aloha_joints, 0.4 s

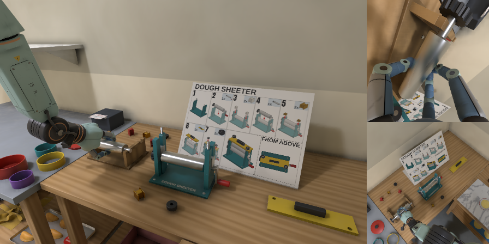R joints -7 32 124 20 -41 -7, 569 22 78, 81 -11 -57, 56 -9 82, 22, tips 0 -39 146, 6 7 147, -5 7 147. Torso joints 243. Base. Camera -35 -432 448, 89 25 -39, 26 -96 -2
[-0.126, 0.550, 2.165, 0.350, -0.716, -0.123, 0.16, 0.000, -0.039, 0.146, 0.006, 0.007, 0.147, -0.005, 0.007, 0.147, 0.243, 0.000, 0.000, 0.000]

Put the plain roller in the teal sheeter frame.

[-0.128, 0.516, 2.184, 0.358, -0.700, -0.132, 0.18, 0.000, -0.016, 0.139, -0.019, -0.011, 0.125, 0.022, -0.013, 0.124, 0.243, 0.000, 0.000, 0.000]
